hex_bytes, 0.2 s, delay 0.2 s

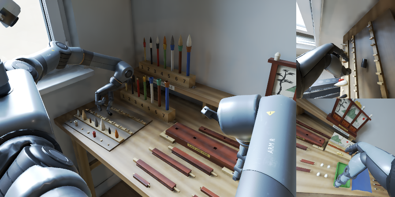R 239 448 439, 0 100 0, 87 0 50, 96, tips 17 -13 122, 29 106 123, 6 107 125, -18 107 121. L -255 644 1054, -8 87 -49, 99 3 -11, 12, tips 16 -26 124, 25 -66 125, 6 -44 75, -13 -40 67. Base. Camera 711, -2 49 87, 100 5 0

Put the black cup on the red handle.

80080080080080080000080080080080080080080080080080080080080A82E8009107FE986DDA800800800800800800800800800800800800800800800
